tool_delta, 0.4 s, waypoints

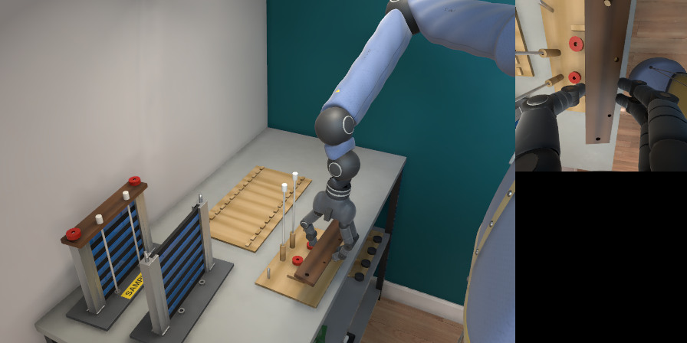R 168 804 934, -10 99 5, 86 11 -50, 50, tips 0 -36 176, 15 36 178, -15 36 178. Base. Camera 907, -1 52 86, 100 2 0

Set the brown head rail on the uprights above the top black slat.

R390472387493501500485t500522494i500483496m500482496 B500500500
